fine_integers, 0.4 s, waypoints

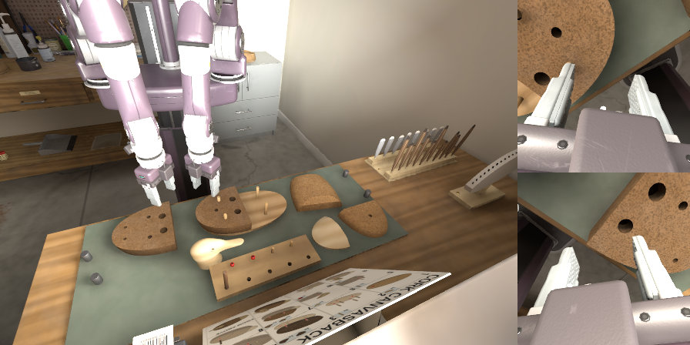R 359 -46 120, -1 0 -100, 86 -52 -1, 60. L 343 79 109, 0 -2 -100, -63 -77 1, 60. Base. Camera 900 115 644, -74 18 -65, 20 98 4
35946,-4587,11971,-27335,-15404,60,6000,34250,7942,10858,29438,-10508,8,6006,0,0,0

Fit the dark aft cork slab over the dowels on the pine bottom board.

34030,-7807,12291,-29545,-10619,107,6000,37151,5220,11214,26593,-16415,-128,6006,-11,8,2
